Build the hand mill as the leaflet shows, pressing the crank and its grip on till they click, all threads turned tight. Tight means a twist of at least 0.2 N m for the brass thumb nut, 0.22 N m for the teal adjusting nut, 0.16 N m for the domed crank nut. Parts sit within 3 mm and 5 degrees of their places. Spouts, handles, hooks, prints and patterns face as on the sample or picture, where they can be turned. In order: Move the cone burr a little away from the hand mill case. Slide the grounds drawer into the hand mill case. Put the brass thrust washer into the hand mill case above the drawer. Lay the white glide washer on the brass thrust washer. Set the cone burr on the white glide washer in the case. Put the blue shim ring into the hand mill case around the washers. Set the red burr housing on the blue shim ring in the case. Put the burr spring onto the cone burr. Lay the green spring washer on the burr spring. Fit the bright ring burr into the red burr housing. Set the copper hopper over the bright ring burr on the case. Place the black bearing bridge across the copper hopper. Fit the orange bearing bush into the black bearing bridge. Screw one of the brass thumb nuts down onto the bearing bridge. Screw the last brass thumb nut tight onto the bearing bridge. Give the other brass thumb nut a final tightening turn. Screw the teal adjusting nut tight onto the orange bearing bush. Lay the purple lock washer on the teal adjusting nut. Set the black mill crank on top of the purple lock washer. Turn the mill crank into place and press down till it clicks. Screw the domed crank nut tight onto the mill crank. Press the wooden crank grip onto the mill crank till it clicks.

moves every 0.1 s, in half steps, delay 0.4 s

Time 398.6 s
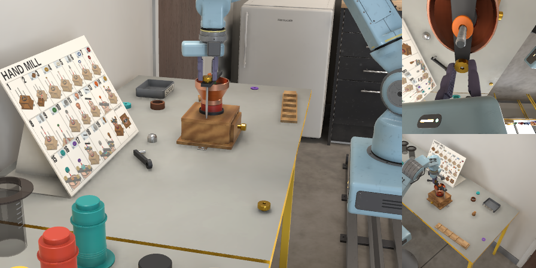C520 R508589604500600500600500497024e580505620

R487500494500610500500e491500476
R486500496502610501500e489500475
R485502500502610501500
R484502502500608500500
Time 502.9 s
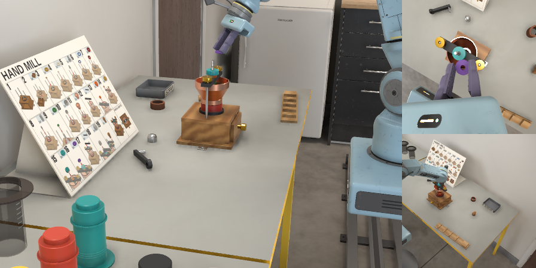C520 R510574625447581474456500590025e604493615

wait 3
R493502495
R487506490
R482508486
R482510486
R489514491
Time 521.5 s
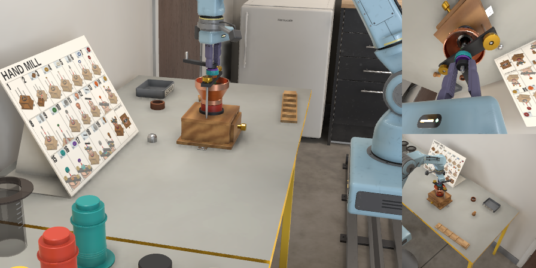C520 R506583616500600500434500425022e581501607

R499500508500568500500
R499500506500566500500
R500500504500552500500
R501500503500534500500
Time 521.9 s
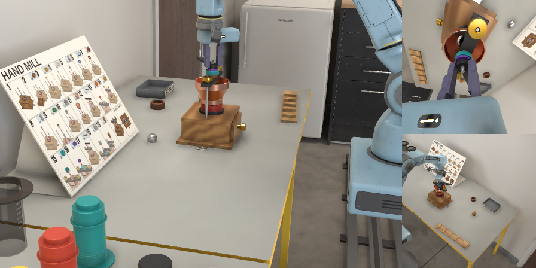C520 R505583617500600500405500469022e579501605

R501500503500518500500
hold
hold
hold
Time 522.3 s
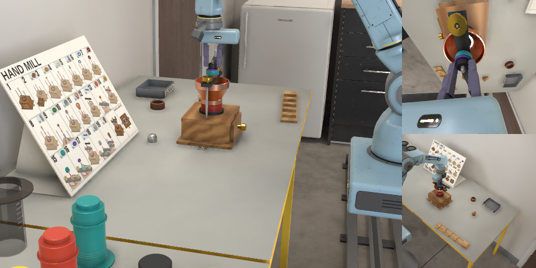C520 R505583618500600500401500515022e579501603

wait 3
R502500501500502500500
hold
hold
R500500500501500498510
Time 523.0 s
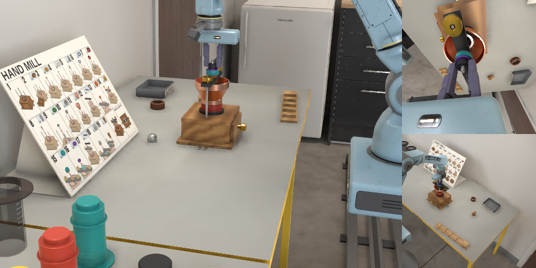C520 R505583618500600500403500523022e579501603

hold
hold
hold
hold
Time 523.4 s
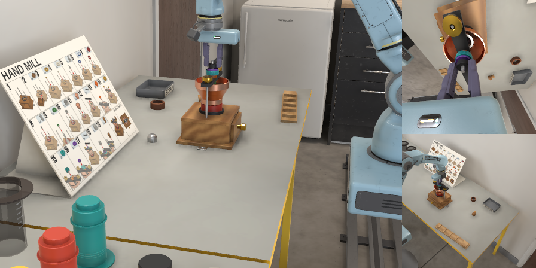C520 R505583618500600500403500524022e579501603

R499494502
R497486503
R497482501
R498484499500500500486
R505492498
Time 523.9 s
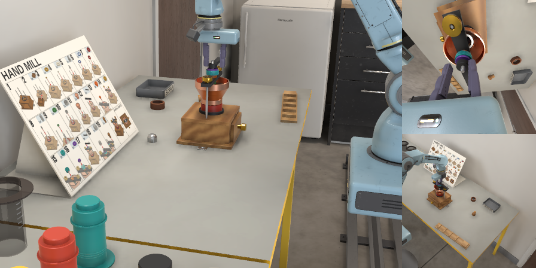C520 R505583619500600500403500524032e578501603

R512500499
hold
hold
R500500500
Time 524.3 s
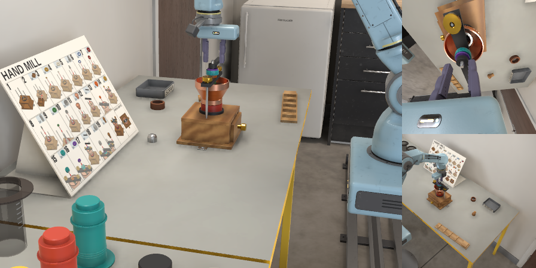C520 R505580619500600500403500524032e579501602

R501500498500500500495
hold
R500500500
hold
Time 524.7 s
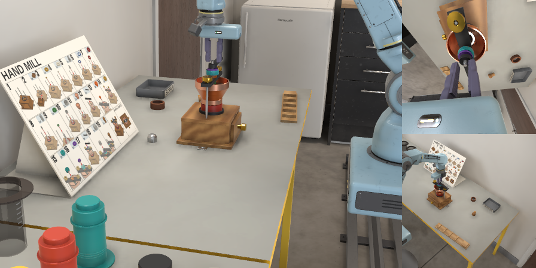C520 R506580619500600500403500524018e580500602

R500504500
R500512500
R500518500
R500520500
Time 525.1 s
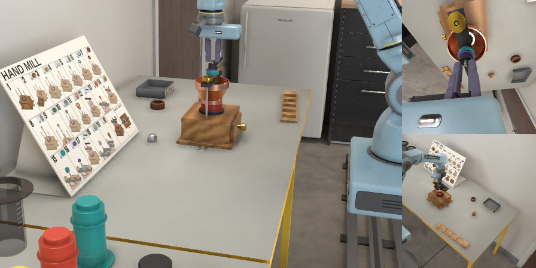C520 R506580618500600500403500524013e580500602

R500524500
R500530500
R500532500
R500534500
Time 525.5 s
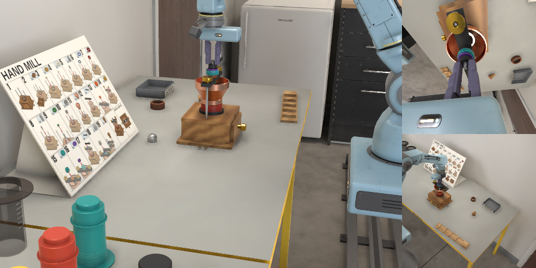C520 R506582618500600500403500524013e580500602

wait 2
R500526500
R500516500500500500514
R499504502
R497492501
R493490501
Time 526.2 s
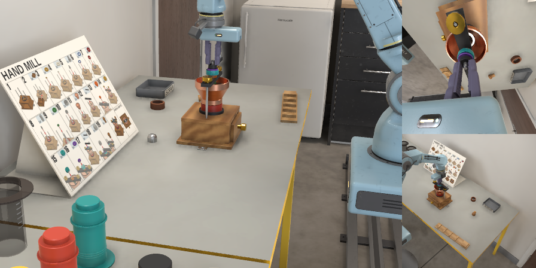C520 R506582618500600500403500524013e579500602

R488492503500500500505
R490500502
hold
R500506500
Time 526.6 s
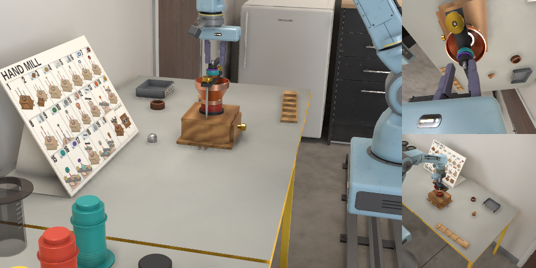C520 R506581619500600500403500524027e580500602

R500514500
R504516500
R505514498
hold
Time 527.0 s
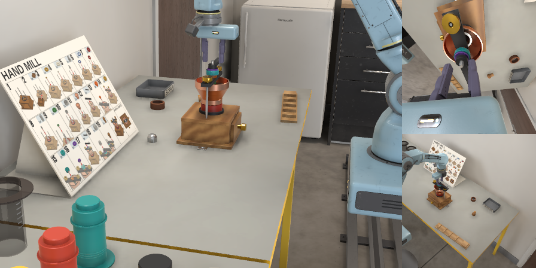C520 R504580619500600500403500524032e579501602

hold
R500500500500500500468
hold
hold
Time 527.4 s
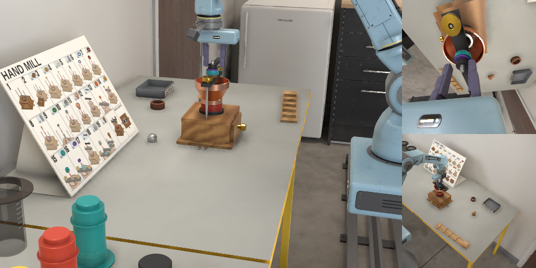C520 R505583619500600500403500524032e578501602

R500502500
hold
hold
hold
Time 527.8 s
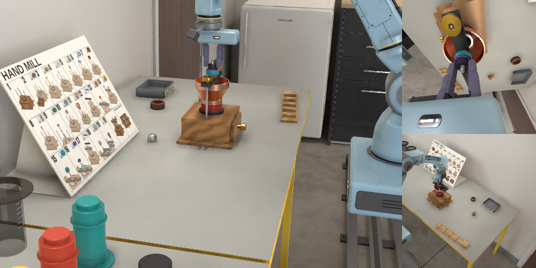C520 R505583619500600500403500524022e578501602

R500500500
R500498500
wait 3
R500496500500500500510
hold
hold
R500500500
R498494499
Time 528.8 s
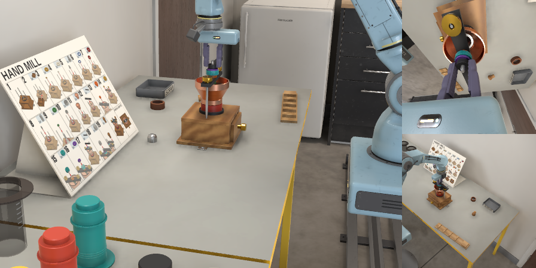C520 R505583619500600500403500524022e578501602

R496484500
R491468500500496500511
R486450498500488500500
R466452487500476500500
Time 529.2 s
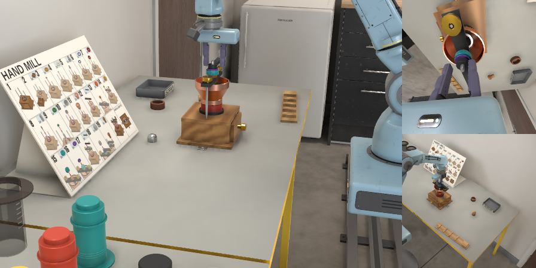C520 R505583619500600500403500524032e578501602

R440472473500464500500
R420508467500456500500
R421548465500456500500
R427576468500456500500
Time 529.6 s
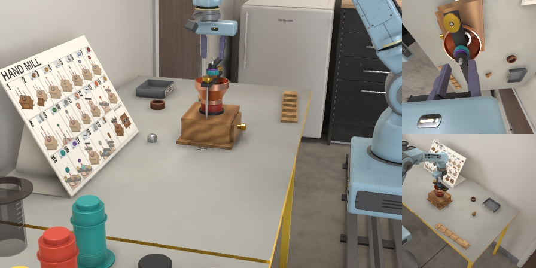C520 R503576619500600500402500520039e579501602

R432588470500456500500e432562511
R441590476499456502500
R444594478499456502500
R447598477502456501500
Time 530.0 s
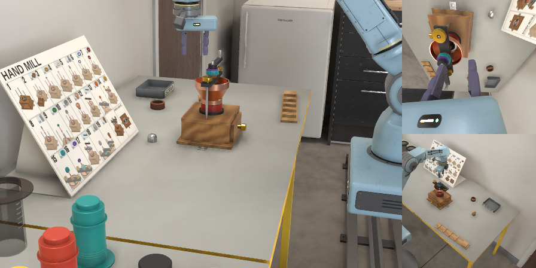C520 R489576612500600500400500491043e567508602

R451598478502456501500
R458590482500460500500
R467578486499466502500
R478560490499476502500
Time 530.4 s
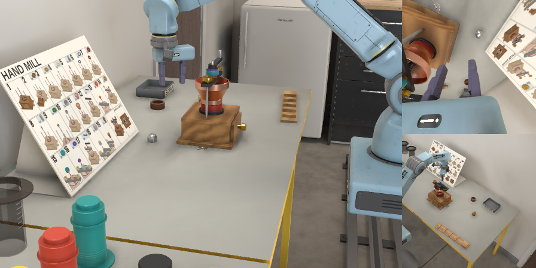C520 R475596606500600499409500458043e553522604

R486540496500484500500
R493522497500490500500
hold
R500500500
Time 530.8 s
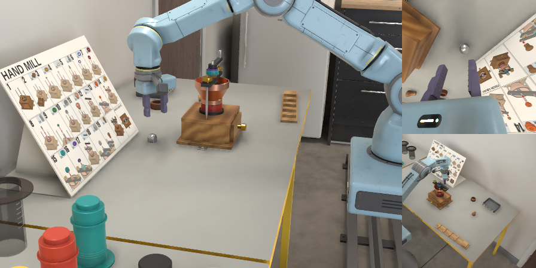C520 R466615602500600500425500434043e543537604

hold
hold
hold
R503512503
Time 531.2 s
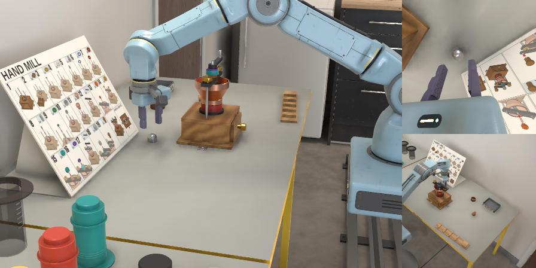C520 R464621602500600500431500427043e540541604

R505526509
R508538512
R507542510
R507536505
R503526503500500500460
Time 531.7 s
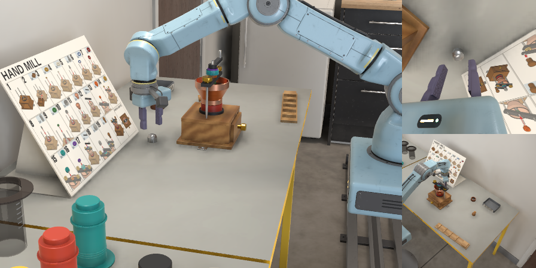C520 R464622602500600500431500428043e540541604

R503512503500500500460
R502504501500500500460
R500500500500500500467
hold
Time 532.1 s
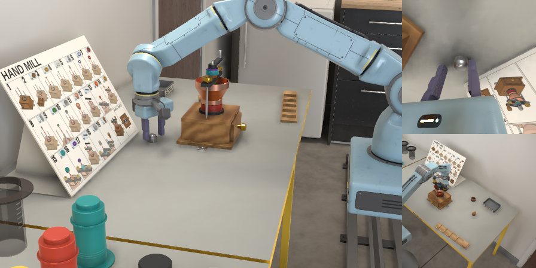C520 R466630604500600500431500428043e539544606

hold
R500496500
R500484500502498501500
R502470501502494501500
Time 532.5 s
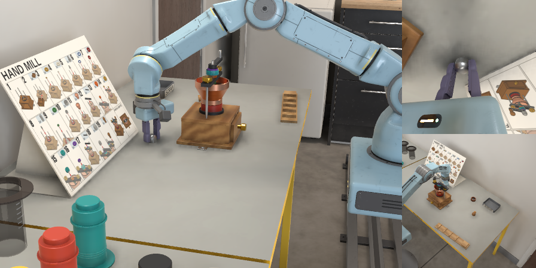C520 R466631604500600500431500428024e539545606

R504450500500478500500
R507436503498462499500e521470516
R511422505498448499500e527462518
R515418506500442500500e529458515
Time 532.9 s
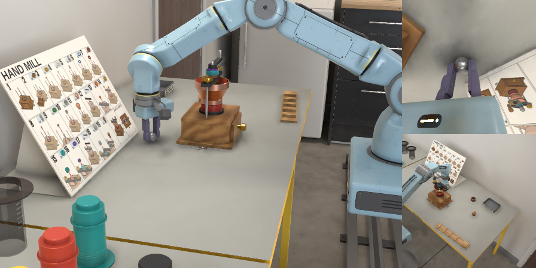C520 R466629604500600500432500427023e539544606

R518416504500438500500
R522418505500438500500
R527420508500438500500
R531420509500438500500
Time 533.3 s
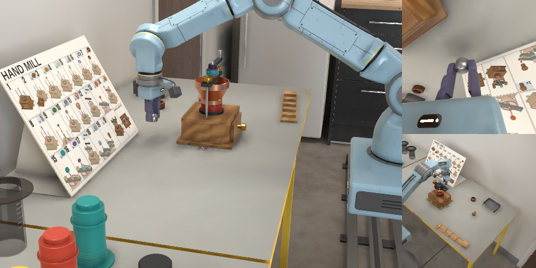C520 R468615605500600500457500409023e543537608

R536424512500438500500
R543428512499438497500
R550432515499438497500
R554438517500438500500
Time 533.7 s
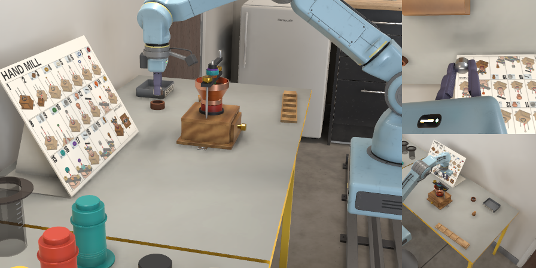C520 R473597606499600500503500400023e551527611

R562444518499436502500
R568452519500438500500
R574464521500438500500e569458522
R575474522498438499500
